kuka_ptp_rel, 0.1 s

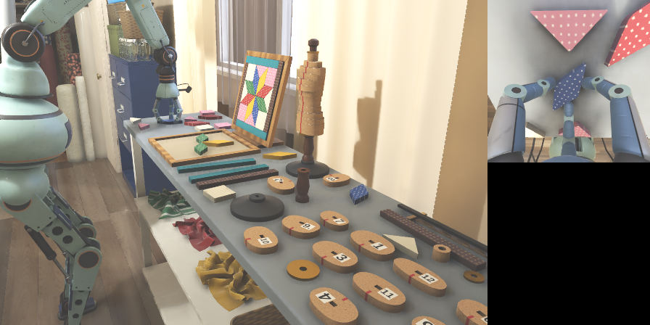R joints -6 39 109 -3 25 126, 451 48 17, 0 -1 -100, -46 -89 1, 47, tips 0 -31 147, 27 16 146, -27 16 146. Torso joints 286. Base. Camera 25 -1521 394, 41 85 -33, 90 -44 -1

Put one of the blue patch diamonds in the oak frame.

PTP_REL {A1 -0.01, A2 -0.13, A3 0.03, A4 0.00, A5 0.10, A6 0.00}
GRIP(30.4)
SET_thumb({thumb_x 0.0, thumb_y 2.5, thumb_z -0.9})
SET_index({index_x -0.8, index_y -1.2, index_z -0.6})
SET_middle({middle_x 2.0, middle_y -1.2, middle_z -0.8})
